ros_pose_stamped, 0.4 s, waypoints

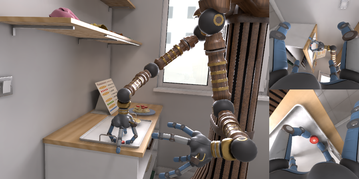R 508 248 5, 0 0 -100, 99 12 0, 39, tips 0 -30 163, 144 0 159, 0 29 163, -144 0 160. L 239 561 142, 92 -31 -25, 39 62 67, 195, tips 0 110 179, 110 0 179, 0 -110 179, -110 0 179. Base. Camera 213 1417 512, 20 -97 -16, -98 -21 5
right_pose: {position: {x: 0.5079, y: 0.2479, z: 0.0046}, orientation: {x: 0.665, y: 0.747, z: -0.001, w: 0.002}}
right_gripper: {position: 0.0394}
right_thumb: {thumb_x: 0.0000, thumb_y: -0.0297, thumb_z: 0.1630}
right_index: {index_x: 0.1441, index_y: 0.0000, index_z: 0.1594}
right_middle: {middle_x: -0.0002, middle_y: 0.0293, middle_z: 0.1630}
right_ring: {ring_x: -0.1436, ring_y: 0.0000, ring_z: 0.1598}
left_pose: {position: {x: 0.2390, y: 0.5615, z: 0.1424}, orientation: {x: 0.412, y: 0.676, z: 0.136, w: 0.596}}
left_gripper: {position: 0.1954}
left_thumb: {thumb_x: 0.0000, thumb_y: 0.1097, thumb_z: 0.1789}
left_index: {index_x: 0.1097, index_y: 0.0000, index_z: 0.1789}
left_middle: {middle_x: -0.0004, middle_y: -0.1100, middle_z: 0.1788}
left_ring: {ring_x: -0.1098, ring_y: 0.0000, ring_z: 0.1788}
base: {forward: 0.0000, left: 0.0000, turn_left: 0.000}

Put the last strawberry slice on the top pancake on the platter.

right_pose: {position: {x: 0.5080, y: 0.2481, z: 0.0026}, orientation: {x: 0.665, y: 0.747, z: 0.000, w: 0.002}}
right_gripper: {position: 0.0296}
right_thumb: {thumb_x: 0.0000, thumb_y: -0.0247, thumb_z: 0.1630}
right_index: {index_x: 0.1461, index_y: 0.0000, index_z: 0.1575}
right_middle: {middle_x: -0.0002, middle_y: 0.0244, middle_z: 0.1629}
right_ring: {ring_x: -0.1465, ring_y: 0.0000, ring_z: 0.1570}
left_pose: {position: {x: 0.2390, y: 0.5615, z: 0.1423}, orientation: {x: 0.412, y: 0.676, z: 0.137, w: 0.595}}
left_middle: {middle_x: 0.0000, middle_y: -0.1098, middle_z: 0.1788}
base: {forward: 0.0001, left: 0.0000, turn_left: 0.000}
